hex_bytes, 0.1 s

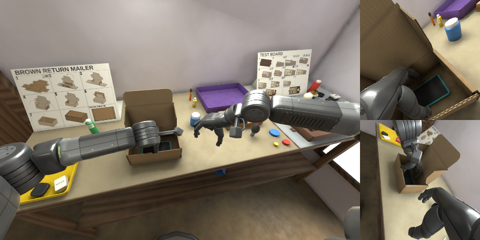R 117 425 343, 0 100 0, -85 0 53, 74, tips 15 2 124, 24 91 126, 6 91 125, -10 40 66, -22 39 59. L -98 505 368, 0 100 0, 18 0 -98, 76, tips 15 -2 124, 23 -91 125, 7 -95 126, -10 -42 63, -22 -40 57. Base. Camera 541, 1 69 73, 100 -2 0

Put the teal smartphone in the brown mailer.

80080080080080080039B80080080080080080080080080080080080080080080080B81972A8008008003A0800800800800800800800800800800800800800800800800800800
